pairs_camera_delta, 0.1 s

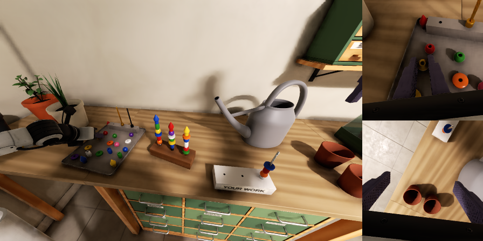R 418 -15 224, 0 82 57, -24 -56 80, 128. L -420 79 607, -9 17 98, 99 -8 10, 21. Base. Head 6 35. Camera 443, 0 -82 -57

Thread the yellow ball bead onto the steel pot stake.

R: position x=+0 y=+0 z=+0 | L: position x=+0 y=-21 z=-19 rotation rx=-0.1 ry=+0.0 rz=+0.0 grip=-21 | base forward=+0 left=+0 turn_left=+0.0
